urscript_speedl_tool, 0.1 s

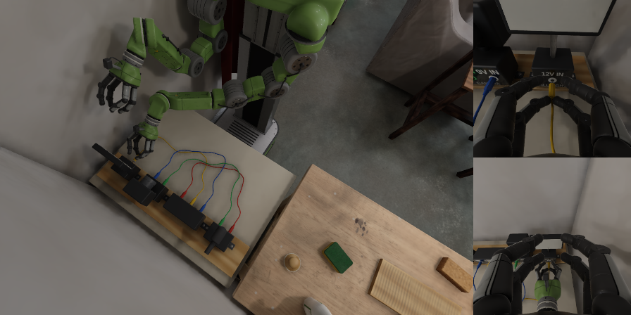R -381 663 426, -49 50 -71, -83 0 56, 27, tips 18 -21 146, 18 21 146, -18 21 147, -18 -21 147. L -394 944 367, -47 51 -72, -84 1 55, 26, tips 18 21 147, 18 -21 147, -18 -9 144, -18 9 144. Base. Camera 1007, 4 93 35, 100 -4 0

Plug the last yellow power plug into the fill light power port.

speedl(in_tool([0.000, 0.000, 0.000, 0.00, 0.00, 0.00]), a=5) # right
rq_move(202) # right
set_thumb([0.000, 0.000, 0.000]) # right
set_index([0.000, 0.000, 0.000]) # right
set_middle([0.000, 0.000, 0.000]) # right
set_ring([0.000, 0.000, 0.000]) # right
speedl(in_tool([0.005, 0.000, 0.020, 0.00, 0.00, 0.00]), a=5) # left
rq_move(203) # left
set_thumb([0.000, 0.000, 0.000]) # left
set_index([0.000, 0.000, 0.000]) # left
set_middle([0.000, 0.000, 0.000]) # left
set_ring([0.000, 0.000, 0.000]) # left
set_base([0.000, 0.000, 0.00])
